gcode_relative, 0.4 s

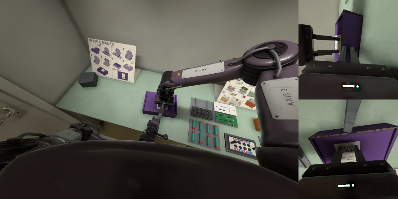R 455 -52 78, 11 -1 -99, 8 100 0, 36. L 392 -42 52, 88 -34 -33, -34 3 -94, 12. Base. Head 6 58. Camera 123 7 698, 52 5 -85, 10 -100 0

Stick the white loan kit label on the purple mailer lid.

T1 G91 G1 X-1.7 Y0.0 Z-0.2
T2 G91 G1 X0.2 Y-0.6 Z-0.3 A0.0 B0.0 C0.0 S12.3
